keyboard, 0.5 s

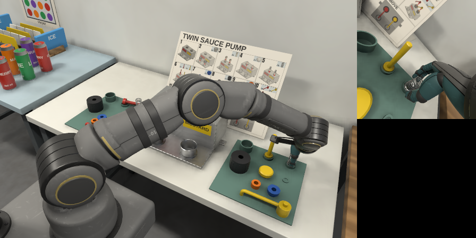R 365 586 585, 0 100 0, 49 0 87, 35, tips 12 16 104, 20 63 106, 5 63 105. Base. Camera 616, 1 60 80, 100 -2 0

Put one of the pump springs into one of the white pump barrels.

> x14 thumb 0 6 0 index 0 -9 0 middle 0 -7 0
